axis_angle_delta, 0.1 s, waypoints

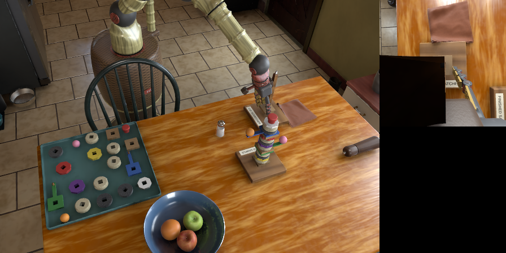R 736 305 70, 7 29 -95, 95 -31 -3, 55. Base. Camera 1381 -678 1130, -53 43 -73, 63 78 1

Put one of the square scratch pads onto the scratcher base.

position: 0.0 0.0 -2.4; rotation: 0.10 -0.97 -0.24 0.3; gripper: 7.1
base: 0.0 -0.1 0.0
